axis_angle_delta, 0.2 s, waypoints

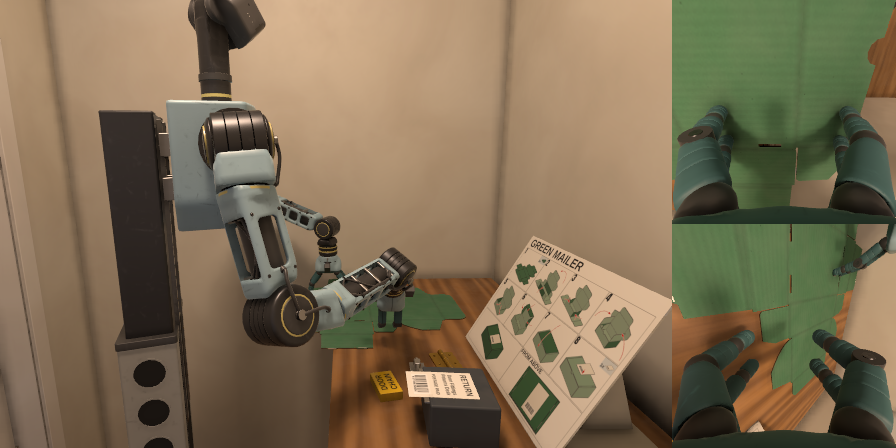R 435 -12 854, 24 67 -71, 24 66 71, 59, tips 19 -38 131, 19 38 131, -19 38 131, -19 -38 131. L 373 294 793, 1 -1 -100, -94 34 -1, 112, tips 19 66 131, 19 -67 130, -19 -68 130, -19 66 131. Base. Camera 19 -887 1260, 30 94 -19, 95 -31 -1

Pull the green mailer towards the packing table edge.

right position: 0.4 0.6 -1.1; gripper: 6.0; thumb: 0.0 0.0 0.0; index: 0.0 0.1 0.0; middle: 0.0 0.1 0.0; ring: 0.0 -0.1 0.0
left position: -0.3 0.1 -0.3; rotation: -0.30 -0.94 -0.14 3.6; gripper: 10.1; thumb: 0.0 0.0 0.0; index: 0.0 0.6 0.2; middle: 0.0 0.6 0.2; ring: 0.0 0.0 0.0
base: 0.0 0.0 0.0
